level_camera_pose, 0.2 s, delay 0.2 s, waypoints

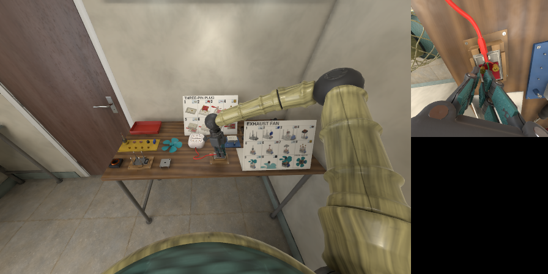R 98 637 572, 26 96 -14, 48 0 88, 10. Camera 710, 0 66 75, 100 0 0
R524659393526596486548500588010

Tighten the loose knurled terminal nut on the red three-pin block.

R521660391505596472599499517000
